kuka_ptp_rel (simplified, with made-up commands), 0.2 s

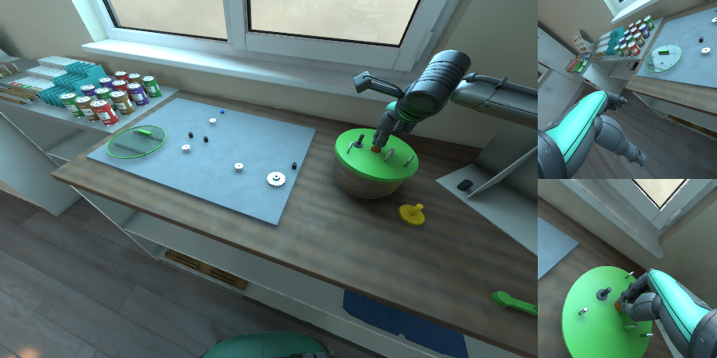R joints 102 70 -88 114 52 -83 77, 553 -325 144, 4 -4 -100, 85 -52 5, 0, tips 15 42 124, 24 48 125, 6 47 123, -10 43 56, -22 42 51. L joints 13 53 37 135 48 -116 37, 387 429 212, 0 -1 -100, -86 -51 0, 96, tips 15 12 123, 21 -106 124, 4 -106 125, -13 -107 122, -28 -104 102. Torso joints 184. Base. Head -4 37. Camera 170 -5 447, 67 -6 -74, -7 -100 2

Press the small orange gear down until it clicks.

R: PTP_REL {A1 -0.10, A2 -0.02, A3 -0.03, A4 -0.01, A5 -0.09, A6 0.07, A7 0.07}
R: GRIP(0.4)
L: PTP_REL {A1 0.04, A2 0.05, A3 -0.07, A4 -0.03, A5 0.01, A6 0.01, A7 0.04}
